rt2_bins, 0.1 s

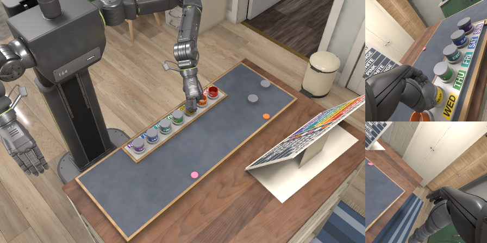R 471 -318 311, 0 0 -100, 100 0 0, 81, tips 13 -10 103, 18 89 104, 3 90 105, -11 90 102, -24 88 86. L 463 238 69, 1 0 -100, -89 46 -1, 31, tips 13 -16 104, 20 -60 105, 5 -60 104, -9 -36 48, -19 -35 43. Camera 1142 -370 1106, -48 40 -78, 67 74 -3

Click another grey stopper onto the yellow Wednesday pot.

0 127 128 128 128 128 128 0 128 128 128 128 128 128 128 128 128 128 128 128 128 128 128 128 128 126 128 128 128 203 128 128 128 128 128 128 128 128 128 128 128 128 128 128 128
